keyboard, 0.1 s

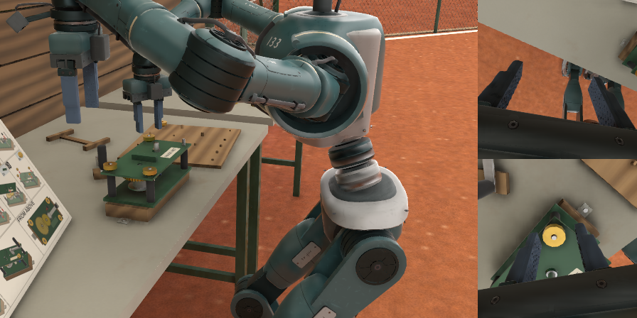R -215 422 1343, 0 100 1, 78 -1 62, 42. L -240 242 859, 0 100 0, 6 0 100, 80. Base. Camera 559, 1 35 94, 100 -2 0

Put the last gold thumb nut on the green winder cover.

R> a1 r2 w22 q10 z2
